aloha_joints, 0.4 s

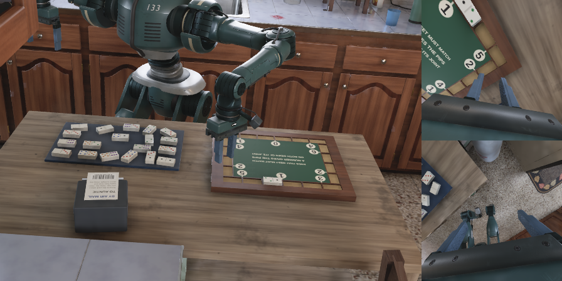R joints 120 53 -97 119 -66 97 -114, 364 -203 1062, 0 0 -100, 0 -100 0, 110. L joints 115 76 -121 84 -84 84 77, 440 513 921, 1 1 -100, 94 -33 0, 35. Torso joints 352. Base. Camera 1523 1001 1647, -78 -38 -50, -48 88 7
[2.012, 1.319, -2.116, 1.468, -1.465, 1.461, 1.350, 0.32, 2.101, 0.931, -1.692, 2.070, -1.147, 1.688, -1.996, 1.00, 0.352, 0.000, 0.000, 0.000]

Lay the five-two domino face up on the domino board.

[1.939, 1.151, -2.048, 1.625, -1.438, 1.425, 1.002, 0.32, 2.101, 0.931, -1.692, 2.070, -1.147, 1.688, -1.997, 1.00, 0.352, 0.000, 0.000, 0.000]
